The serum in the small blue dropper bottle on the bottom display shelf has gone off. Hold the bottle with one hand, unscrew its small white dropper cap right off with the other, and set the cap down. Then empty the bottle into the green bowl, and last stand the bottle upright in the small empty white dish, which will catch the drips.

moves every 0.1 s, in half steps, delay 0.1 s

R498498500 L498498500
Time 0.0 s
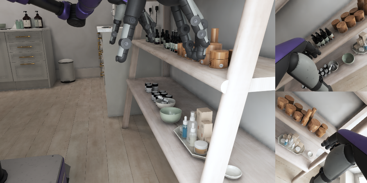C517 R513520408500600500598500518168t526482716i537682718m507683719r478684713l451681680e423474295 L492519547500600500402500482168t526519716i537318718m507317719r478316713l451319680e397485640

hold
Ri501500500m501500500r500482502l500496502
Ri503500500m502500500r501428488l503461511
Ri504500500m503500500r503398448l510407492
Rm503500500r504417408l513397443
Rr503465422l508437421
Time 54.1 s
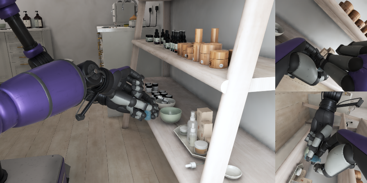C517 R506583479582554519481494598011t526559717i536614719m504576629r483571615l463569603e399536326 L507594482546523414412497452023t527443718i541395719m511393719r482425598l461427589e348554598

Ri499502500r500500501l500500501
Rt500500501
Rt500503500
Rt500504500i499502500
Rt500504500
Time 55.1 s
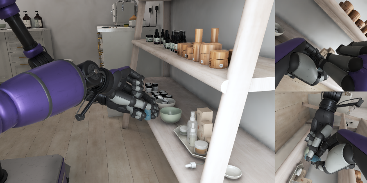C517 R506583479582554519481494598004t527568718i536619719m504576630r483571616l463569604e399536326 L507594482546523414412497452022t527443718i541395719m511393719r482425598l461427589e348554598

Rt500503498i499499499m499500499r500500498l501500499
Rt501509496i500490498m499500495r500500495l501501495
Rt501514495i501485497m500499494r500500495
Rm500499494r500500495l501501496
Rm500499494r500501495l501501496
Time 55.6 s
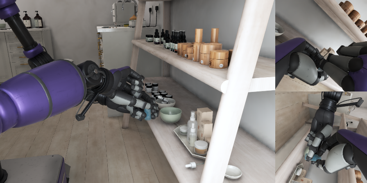C517 R507583479582554519481494598000t527576715i537614718m503575624r483571611l463570600e399536326 L507594482546523414412497452022t527442718i541396719m511393719r482425598l461427589e348554598

Rt501506498i498494499m501500494r500501495l501501496
Ri497494499m503500494r500501495l500501496
Ri496494498m504500494r499501495l500501496
Rt502507497i497494498m503500495r499501495l500501496
Rt502508497i498494498m502501496r499501495l500501496
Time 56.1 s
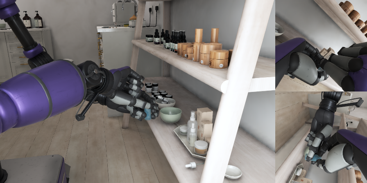C517 R506583479582554519481494598000t526576715i533613717m507575615r483572603l462572593e399536326 L507594482546522414412497452021t527442718i541396719m511393719r482425598l461427589e348554598

Ri498494499m502502497r500502496l500501497
Rm502502498
Rt502508498m501502498r500503498
Rt502509497i499493498m501502498
Rr499502499
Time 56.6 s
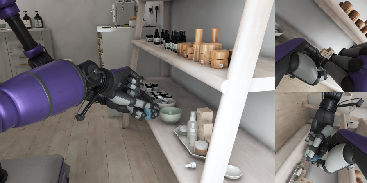C517 R506583479582554519481494598000t526576715i530612718m510578610r483575598l461573589e399536326 L507594482546523414412497452021t528442718i541395719m511393719r482425598l461427589e348554598

Rt501510497
Lt500490497i500504499m500506498
Ri499493499m501500500 Lt499500500i500501500m500501500l500500501
Lt500502500i500499500m500498500l500500501
Rt502510497i500492498 Lt499502500i499497500m500497500l501500500
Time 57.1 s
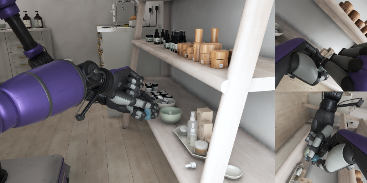C517 R506583479582554519481494598000t524576715i529613718m511579609r482575598l461573589e399536326 L507594482546523414412497452024t528443718i541394719m511392719r482424598l460427589e348554598

Rt502511497i501490498 Lt500503500i500496500m500496500l501500500
Rt501505499i501494499 Lt499508500i500492500m500492500r500501503l501501502
Rt499501500i499499500l500500499 Lt499508500i500493500m500493500r500500506l502505505
Li500495500m500496500r500502507l501502505
Rt500503499i500497499l501500500 Lm500501500r501506508l502502509
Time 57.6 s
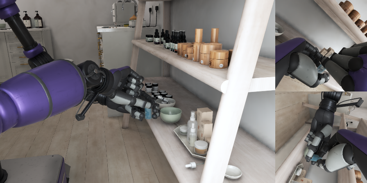C517 R506583479582554519481494598000t524576716i527614719m511579609r482575598l461573589e399536326 L507594482546523414412497452041t527452718i541386719m511383719r482425603l461430593e348554598

Rt500503499 Lm500501500r501504507l501501507
Lr500503506l501501507
hold
L497498504r500500504l501500503
L493496511
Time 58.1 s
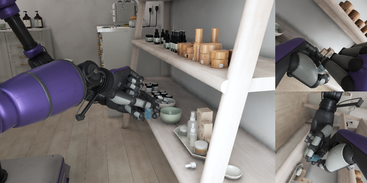C517 R506583479582554519481494598000t523576716i528614718m511579609r482576598l461573589e399536326 L507594482546523414412497452042t527453718i541385719m511384719r483431612l462431603e348554598

L483494528r500499503
L470490556
R499498494500504500500 L463490577
R504498481502512500500 L461486581498502498500
R508498467504520500500t500504499i500496499 L463486579
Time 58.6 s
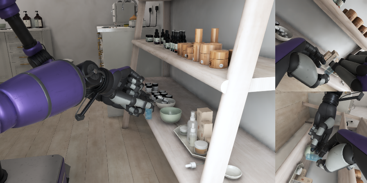C517 R507583478582554517484494598000t523576716i528614718m511579609r482576598l461573589e398537326 L500592496547524415413497451042t527453718i541384719m511384719r483430616l463431604e342552609

R515498454504528498500 L463486579
R518500446502534496500t501506498i501494499 L469486574
R517500444502536496500t501507498i501492499 L473488560
R519500443502536496500t501509497i501491498 L479490543
R519500443501538494500t501510496i502489497 L483492530
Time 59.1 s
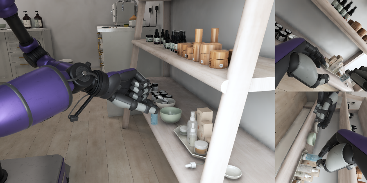C517 R512583463584555497510489599000t523576716i528613719m511579609r482576598l461573589e379549333 L491590515546523414412496452042t527453718i541384719m511384719r483430616l463431604e329547624

R519500443501538494500t501512496i502488497 L492494521
R519500443499538494500i502488497e430548601
R525500441500538496500e442542606 L498498500
R529502442500538496500
R538506443500536496500i501488497e487522590 L498498500
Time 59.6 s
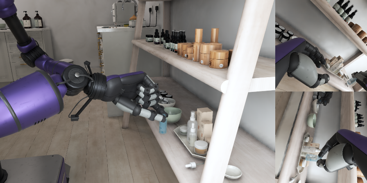C517 R519584445579555473541485590000t522577716i529613719m511579609r482576598l461573589e360560352 L490589518546522414412497452042t527453718i541384719m511384719r483430616l463431604e325547625

R548508444500536496500e518510570
R558510445500534496500e549500542
R564512448500530496500e575492519
R569512451502526496500e573492523
R571512455502522498500t500512496e577488519
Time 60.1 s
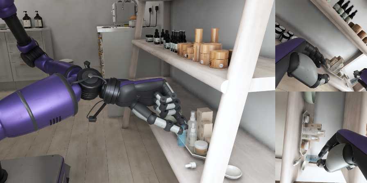C517 R533588428568554451566483573000t522577716i528613719m511579609r482576598l461573589e364562365 L490589518546522414412497452042t527453718i541384719m511384719r483430616l463431604e325547625

R570514459502516498500e583480502
R573514457500510498500
R574516459500504498500
R574514463502500498500
R566514466
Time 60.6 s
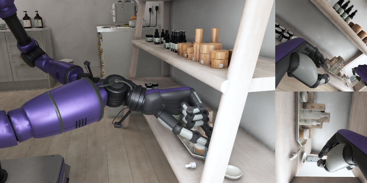C517 R553593416561554442576483563000t520577716i528613719m511579609r482576598l461573589e381559368 L490589518546522414412497452042t527453718i541384719m511384719r483430616l463431604e325547625

R555510471
R540506479
R528502485
R517500490502498500500
R508498497
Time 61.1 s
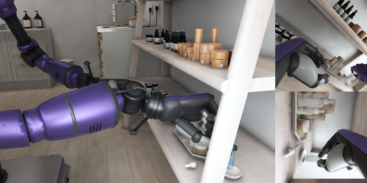C517 R566596410561554442575482563000t520577716i528613719m511579609r482576598l461573589e390555367 L490589518546522414412497452042t527453718i541384719m511384719r483430616l463431604e325547625

Rt503509497i501490497
Rt503508498i501492498
Rt504503499i500497499
hold
hold
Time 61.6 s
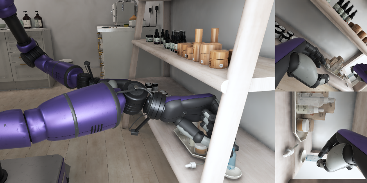C517 R567596410561555443575482564000t522576716i528613719m511579609r482576598l461573589e391555367 L490589518546522414412497452042t527453718i541384719m511384719r483430616l463431604e325547625

R498496500t501504499i500496499 L498500500
hold
hold
hold
R506504501497500508500
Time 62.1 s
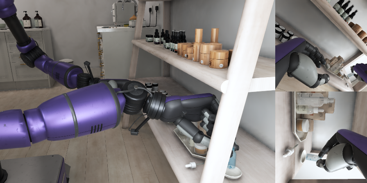C517 R567596410562555443575482564000t523576716i528614718m511579609r482576598l461573589e391555367 L490589518546522414412497452042t527453718i541384719m511384719r483430616l463431604e324547624

R512510503496498517500
R510510503497500512500t501506498i501494499
R500512502t501508497i501493498
R496512500t501509497i501491498
R498510498502498500500t500507498i500493499
